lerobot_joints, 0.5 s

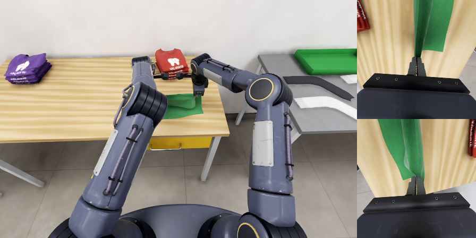R joints 0 65 23 53 -50 61 -60, 693 -117 932, 25 -1 -97, 97 0 25, 3. L joints -32 75 -62 53 -137 -59 80, 694 120 931, 25 0 -97, -97 0 -25, 2. Torso joints 550. Base. Head -2 52. Camera 50 -3 1556, 61 -2 -79, -4 -100 0
{"right_j1.pos": 0.0, "right_j2.pos": 64.9, "right_j3.pos": 23.3, "right_j4.pos": 52.8, "right_j5.pos": -50.4, "right_j6.pos": 61.5, "right_j7.pos": -60.2, "right_grip.pos": 3, "left_j1.pos": -31.6, "left_j2.pos": 75.4, "left_j3.pos": -61.7, "left_j4.pos": 53.2, "left_j5.pos": -136.9, "left_j6.pos": -58.6, "left_j7.pos": 79.7, "left_grip.pos": 2, "t1.pos": 549.6, "forward.pos": 0.0, "left.pos": 0.0, "turn_left.pos": 0.0, "pan.pos": -2.1, "tilt.pos": 52.0}

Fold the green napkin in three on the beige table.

{"right_j1.pos": -0.1, "right_j2.pos": 68.2, "right_j3.pos": 22.9, "right_j4.pos": 48.5, "right_j5.pos": -50.7, "right_j6.pos": 60.5, "right_j7.pos": -61.7, "right_grip.pos": 0, "left_j1.pos": -29.1, "left_j2.pos": 77.9, "left_j3.pos": -61.4, "left_j4.pos": 49.1, "left_j5.pos": -136.1, "left_j6.pos": -57.6, "left_j7.pos": 80.5, "left_grip.pos": 2, "t1.pos": 549.6, "forward.pos": 0.0, "left.pos": 0.1, "turn_left.pos": 0.0, "pan.pos": -2.0, "tilt.pos": 52.0}
